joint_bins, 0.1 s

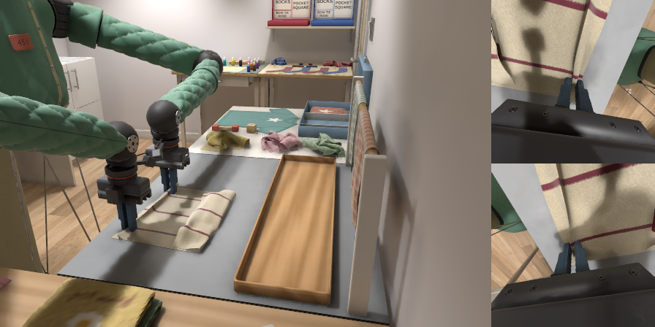R joints 90 64 -124 132 -114 66 -5, 505 -298 13, 0 0 -100, 98 -20 0, 9. L joints 69 21 -97 115 -114 85 -6, 545 -98 13, 0 0 -100, -98 20 0, 11. Torso joints 717. Base. Camera 875 -1063 494, -11 92 -38, 99 12 -1

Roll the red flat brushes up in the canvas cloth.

128 128 128 128 128 128 128 15 128 128 128 128 128 128 128 18 128 128 128 128
